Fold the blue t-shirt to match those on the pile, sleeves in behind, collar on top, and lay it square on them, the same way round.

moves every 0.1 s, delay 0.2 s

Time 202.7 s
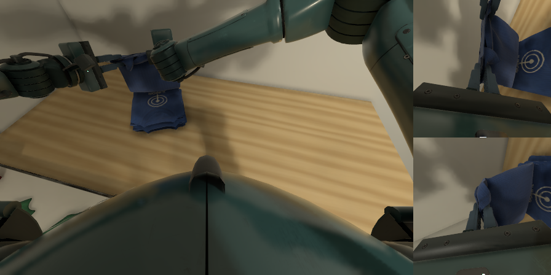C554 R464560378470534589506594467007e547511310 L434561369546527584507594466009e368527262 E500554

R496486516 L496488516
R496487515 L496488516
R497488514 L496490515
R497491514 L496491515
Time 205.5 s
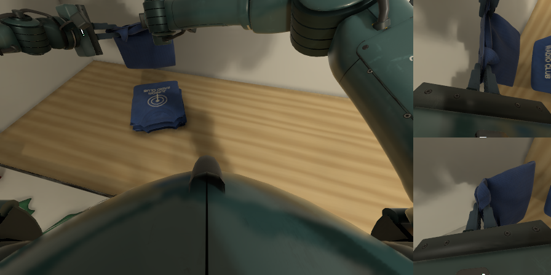C554 R458549399470534589506594467007e536515309 L428551392546527584506594467009e376518277 E500554

hold
hold
hold
hold
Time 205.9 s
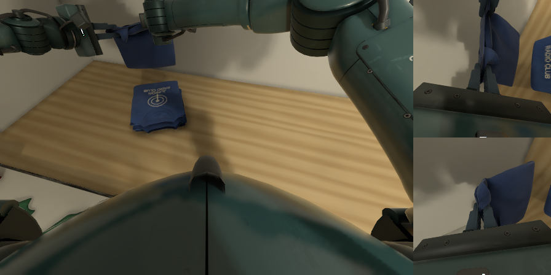C554 R458549399470534589506594467007e536515309 L428551392546527584506594467009e376518277 E500554

hold
hold
hold
hold
hold
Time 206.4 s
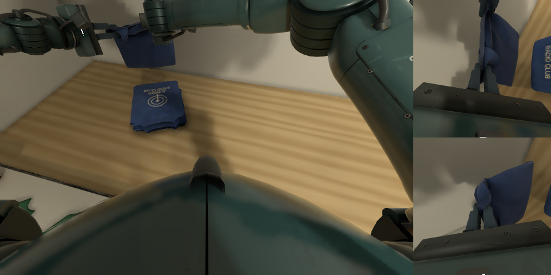C554 R458549399470534589506594467007e536515309 L428551392546527584506594467009e376518277 E500554

hold
R501505496 L500504495
R501509492 L501509491
R502512490 L501512489
R502512490 L502513489
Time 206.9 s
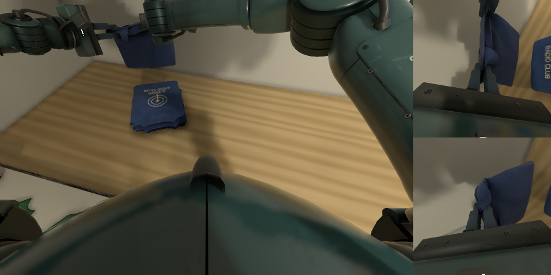C554 R459550399470534589506594467007e537515309 L428551391546527584506594467009e376518277 E500554

R502512491 L502512490
R501512492 L501513491
R501513493 L501512492
R501513494 L501513492
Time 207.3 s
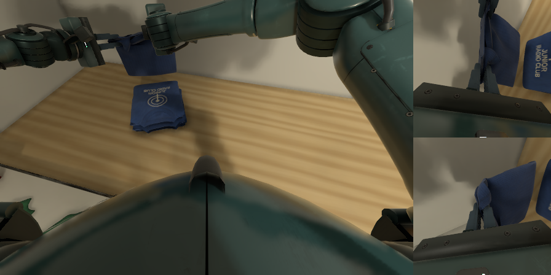C554 R459554395470533589506594467007e539516310 L429556387546527584506594467009e373522274 E500554

R501512495 L502513494
R501513496 L501513495
R500514497 L500513496
R501514497 L501513496
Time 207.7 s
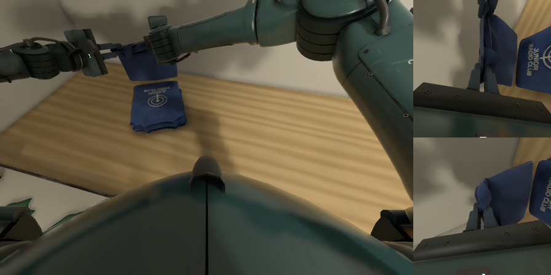C554 R460560392470533589506594467007e540518311 L429562383546527584506594467009e372528272 E500554

R501513496 L501514496
R501513495 L501514495
R501514494 L501513493
R502514492e501501500 L501513491
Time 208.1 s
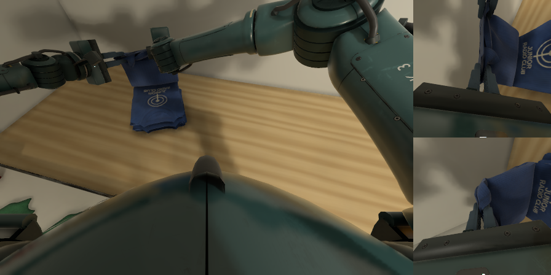C554 R460565391470533589506594467007e540521312 L429567382546527584506594467009e371532271 E500554

R503514489e502500500 L502513489
R502513486e502503501 L502513487e497509492
R503514486 L503513487e497509491
R503513487500501500500 L503513487e497509491
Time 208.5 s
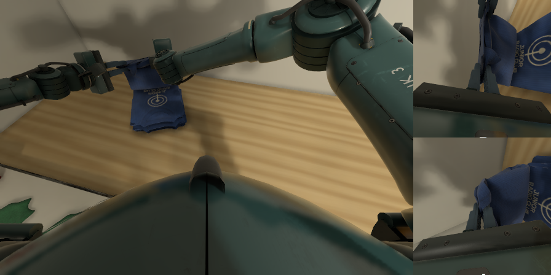C554 R461572386470533589506594467007e541522312 L430574378546527584506594467009e369538268 E500554

R502513487 L502513488e498508493
R502513487499501499500 L502512489500501499500
R502513489 L502511490499501499500
R502513489 L502511490
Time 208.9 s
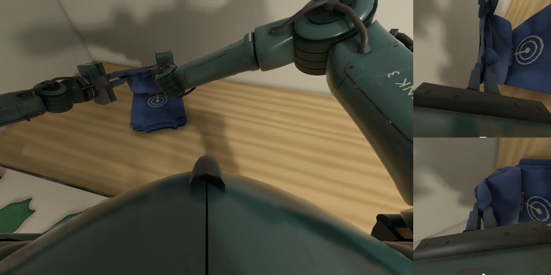C554 R462577381471534590506594467007e542524313 L431579373546527584506594467009e369541266 E500554

R502513489499500500500 L502510490
R503512489499501500500 L502511490499501500500
R502511490 L502511490
R502511489499501500500 L502510490
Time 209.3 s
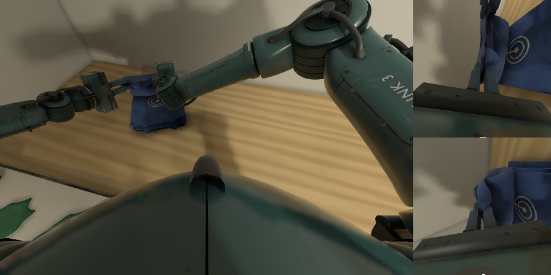C554 R462582377472535589506594465007e542526313 L432583369547528584507594466009e368544263 E500554

R502511489 L502510490500501500500
R502511489499501500500 L502509491499501500500
R502510490 L502509491
R501510490499501500500 L502509491499501500500
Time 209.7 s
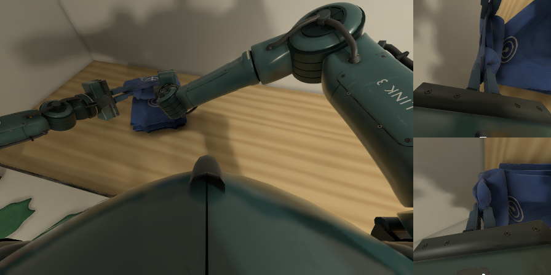C554 R464587371473536589506593464007e542529313 L433588364549528583506593464009e367547260 E500554

R502510490 L502509490499501500500
R502510490499500499500 L502508491
R502509491499500499500 L502508491499500500500
R501508491499501500500 L502508492499501500500
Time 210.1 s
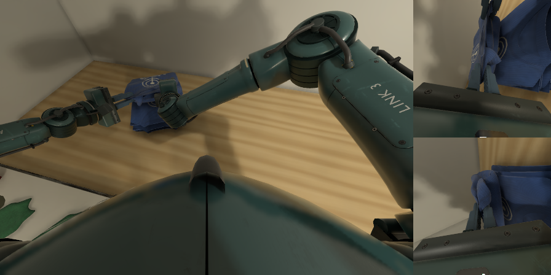C554 R464591368474537589505593463007e542531313 L433591361549530582506593463009e367548258 E500554

R501505494499501500500 L501504495
hold
L500500500500500500500
hold
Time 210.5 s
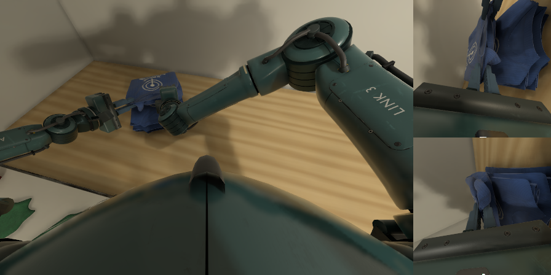C554 R465594364475538589506592462007e542532313 L434594358550531581506592462009e367549257 E500554

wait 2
R501503497 L501502496
R502506493499500500500 L502505493499500500500
R502508491 L502506491
R502507492499501500500 L503506492499501500500
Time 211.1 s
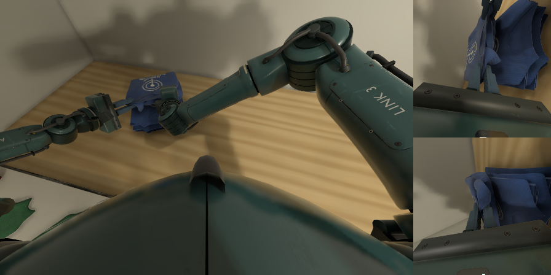C554 R465594364475539589506592462007e542532313 L434594357550531581506592462009e367549256 E500554

R502506493 L503506492
R502505493 L502505493
R502504494499500499500 L502504494499500500500
R502503494 L502503494
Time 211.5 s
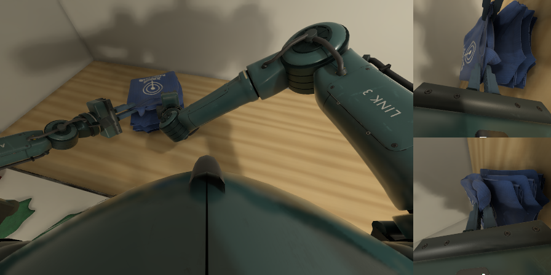C554 R466597361476540588505592460007e542534313 L435597354551532580505592460009e366549255 E500554

R502503495499500500500 L502502495
R502503495e499499500 L501503494
R501503495 L501502495
R501502496 L501502496
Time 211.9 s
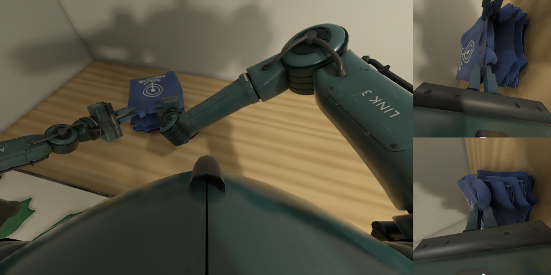C554 R467599358476541588506591459007e543534313 L436598352551532580506591459009e366549254 E500554

L501501498499500499500
hold
hold
R500500499
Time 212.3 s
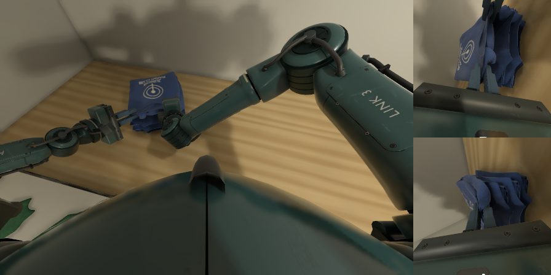C554 R467599357476541588506591459007e542534313 L436599350551533580506591459009e366549253 E500554

hold
R500500498
R500500498 L500500499
R501500497
R501500497 L501500498
